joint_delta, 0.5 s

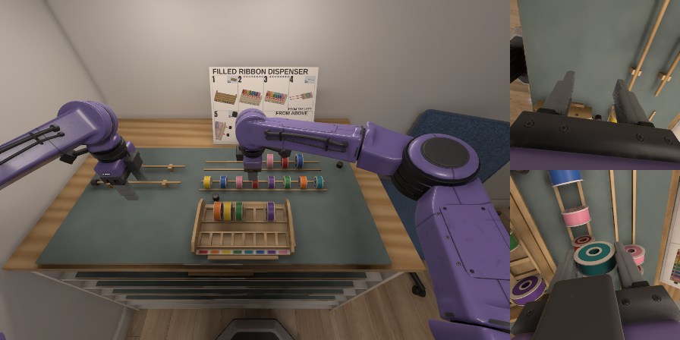R joints 101 14 78 82 -66 -90 6, 571 7 101, 27 0 -96, 96 0 27, 55. L joints 109 71 79 110 -44 -114 -13, 467 322 145, 0 -1 -100, 100 0 0, 57. Torso joints 699. Base. Camera 128 0 593, 66 0 -75, 0 -100 0

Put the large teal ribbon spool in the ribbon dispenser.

R549540462762478516713490 L500499500499499500500500 B500500500
